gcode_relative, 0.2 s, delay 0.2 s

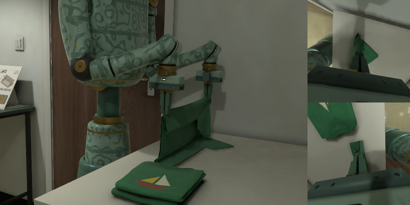R 341 -143 969, -1 0 -100, -100 0 1, 4. L 338 284 969, -2 0 -100, 100 0 -2, 4. Base. Camera 839 -1151 1165, -47 87 -15, 88 48 3

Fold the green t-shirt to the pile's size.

T1 G91 G1 X-6.6 Y0.0 Z4.9 A-0.1 B0.4 C0.0 S5.2
T2 G91 G1 X-6.8 Y0.6 Z5.3 A0.3 B0.8 C0.0 S0.0
